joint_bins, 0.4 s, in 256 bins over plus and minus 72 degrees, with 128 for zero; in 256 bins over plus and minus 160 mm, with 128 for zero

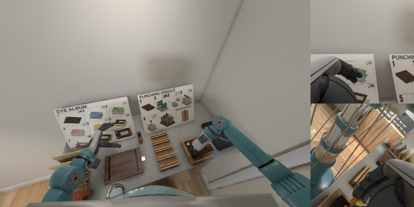R joints 13 38 -26 95 76 -90 -91, 314 -238 104, 1 0 -100, -40 92 -1, 13, tips 15 32 124, 24 59 125, 6 60 126. L joints -31 12 2 132 27 -29 32, 360 191 230, 49 -60 -63, -87 -39 -31, 96, tips 15 12 123, 21 -106 124, 4 -106 125. Torso joints 507. Base. Camera 101 -3 716, 70 -2 -72, -3 -100 0

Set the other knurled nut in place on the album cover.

157 124 90 113 129 107 79 1 128 128 128 128 128 128 128 128 128 128 128 128 128 128 128 128 255 128 128 128 128 128 128 128 128 128 128 128 128 128
